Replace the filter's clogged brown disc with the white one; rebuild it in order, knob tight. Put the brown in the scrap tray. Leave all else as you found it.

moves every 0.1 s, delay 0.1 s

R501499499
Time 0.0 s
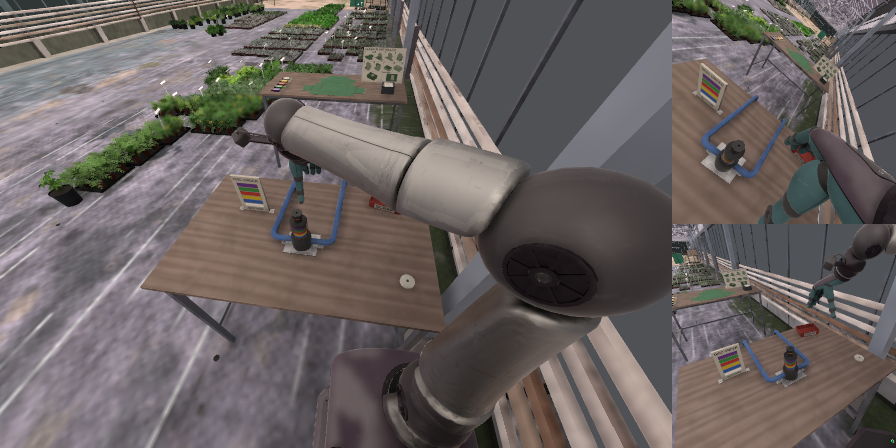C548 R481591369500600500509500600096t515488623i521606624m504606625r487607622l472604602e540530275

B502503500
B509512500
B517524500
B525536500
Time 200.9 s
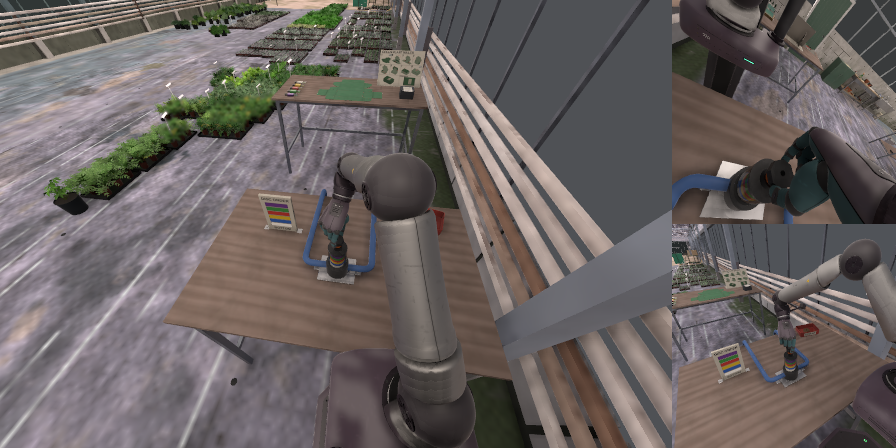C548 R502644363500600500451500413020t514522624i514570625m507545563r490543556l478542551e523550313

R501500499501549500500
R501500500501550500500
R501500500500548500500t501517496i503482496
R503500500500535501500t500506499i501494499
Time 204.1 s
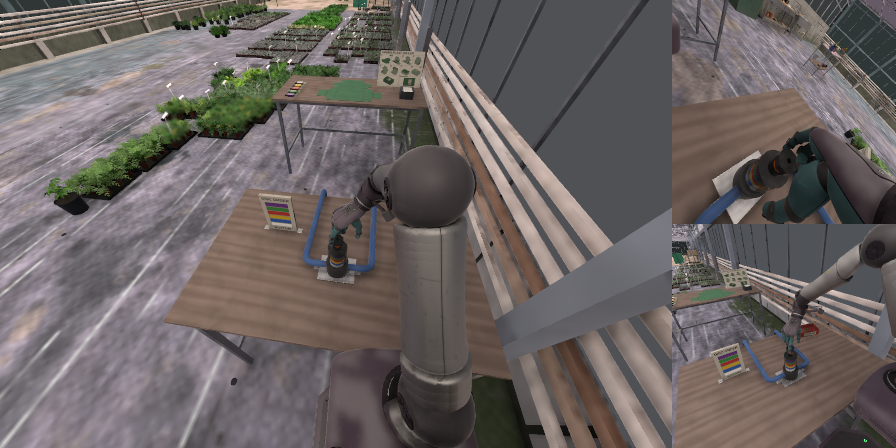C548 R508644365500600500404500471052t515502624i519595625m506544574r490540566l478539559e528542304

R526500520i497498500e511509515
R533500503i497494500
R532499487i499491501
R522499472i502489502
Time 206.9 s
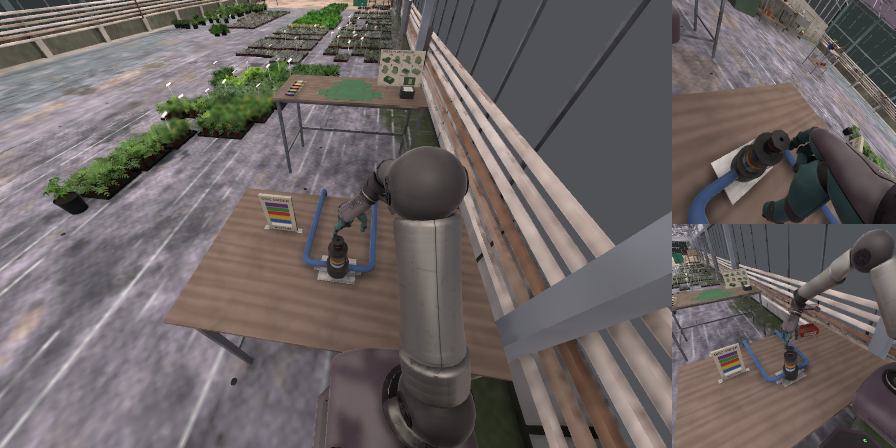C548 R514645371500600500404500472054t515502624i511598623m506544574r490540566l478539559e530546309

R508500461i503491502
R488501465i503499501
R474501477i503503500
R467501495i502506500
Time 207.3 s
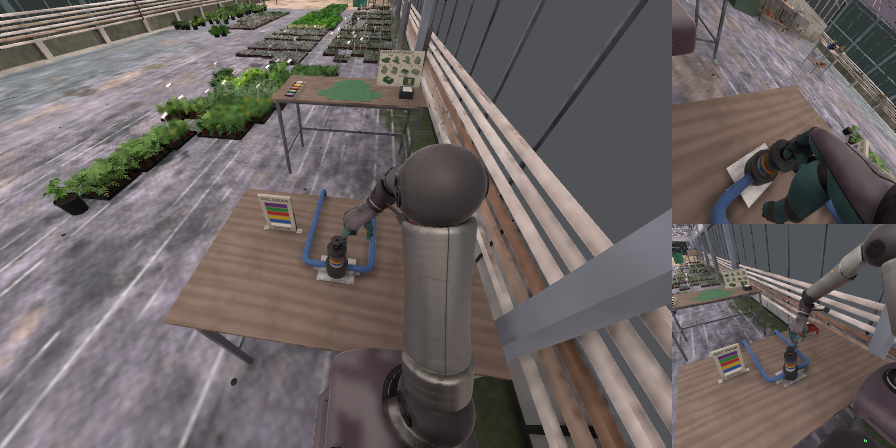C548 R516645362500600500404500473045t515502624i515582626m506544574r490540566l478539559e531542304

R465500508i501511499
R469500511i498514499
R473500509i495520499
Ri492524498
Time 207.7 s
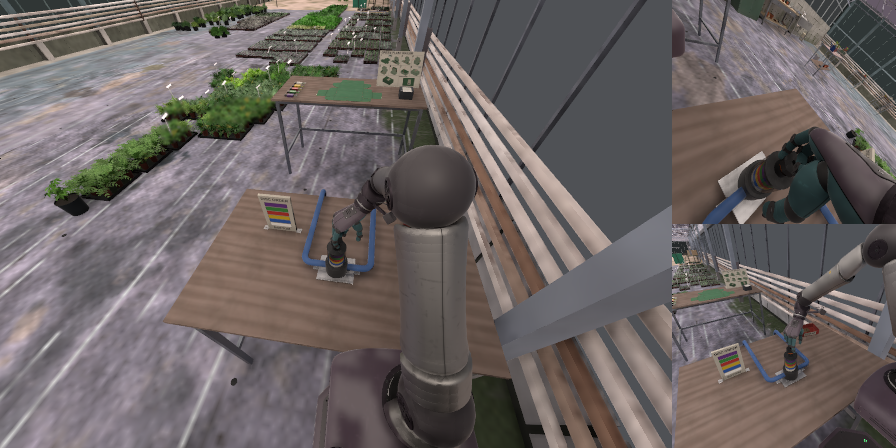C548 R508645362501600499405500470043t515502624i522576626m506544574r490540566l478539559e527542305

Ri491524497
R496501500i497502499
Ri500494501
Ri501492501
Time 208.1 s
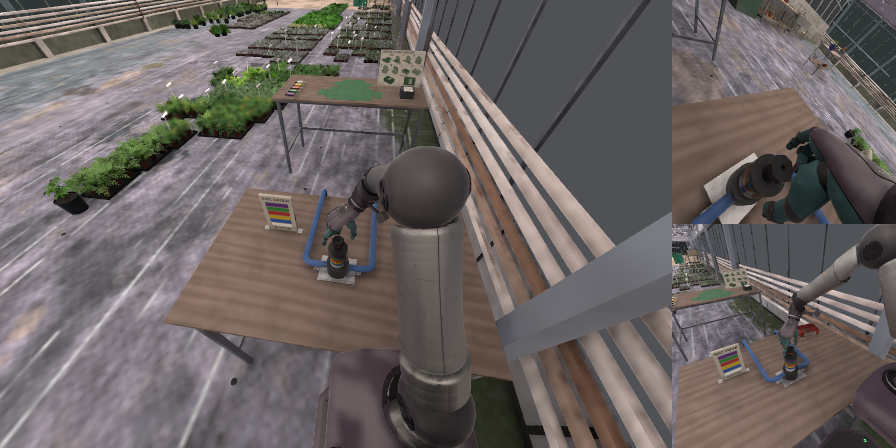C548 R504645364500600500404500471053t515502624i514598624m506544574r490540566l478539559e527543304

R501499498i501495501
hold
R500499499t500506500i500493500
R497499498t500512500i500488500
R495499497i500489500
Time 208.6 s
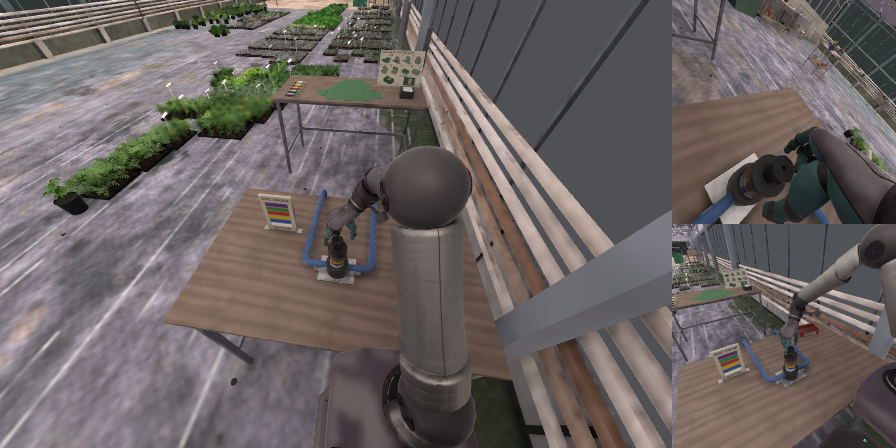C548 R504645364500600500404500472049t515503624i515590626m506544574r490540566l478539559e527542304

R495499497t500511500i500488500
R497499497500504500500t500510500i500488500
R499499498500522500500t500509500i500488500e505490486
R500499498500544500500t500509500i500488500
